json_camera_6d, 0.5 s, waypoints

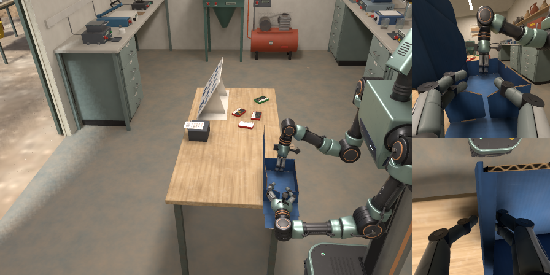R 368 155 1772, -11 86 50, -13 48 -87, 13, tips 0 -15 143, 12 16 144, -12 16 145. L 333 228 1551, 13 -57 81, 98 18 -3, 48, tips 0 32 145, 12 -34 147, -12 -33 146. Base. Camera 1955, -4 -83 -56
{"right": {"position": [0.368, 0.155, 1.772], "rotation": [0.986, 0.157, -0.059, -0.129, 0.482, -0.867], "gripper": 0.013, "thumb": [0.000, -0.015, 0.143], "index": [0.012, 0.016, 0.144], "middle": [-0.012, 0.016, 0.145]}, "left": {"position": [0.333, 0.228, 1.551], "rotation": [0.126, -0.803, -0.583, 0.983, 0.179, -0.035], "gripper": 0.048, "thumb": [0.000, 0.032, 0.145], "index": [0.012, -0.034, 0.147], "middle": [-0.012, -0.033, 0.146]}, "base": [0.000, 0.000, 0.000]}

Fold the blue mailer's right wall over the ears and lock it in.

{"right": {"position": [0.369, 0.162, 1.775], "rotation": [0.987, 0.149, -0.065, -0.130, 0.487, -0.864], "gripper": 0.013, "thumb": [0.000, -0.015, 0.143], "index": [0.012, 0.015, 0.144], "middle": [-0.012, 0.015, 0.145]}, "left": {"position": [0.334, 0.236, 1.555], "rotation": [0.118, -0.808, -0.577, 0.984, 0.172, -0.040], "gripper": 0.052, "thumb": [0.000, 0.034, 0.146], "index": [0.012, -0.034, 0.147], "middle": [-0.012, -0.034, 0.147]}, "base": [0.000, 0.000, 0.000]}
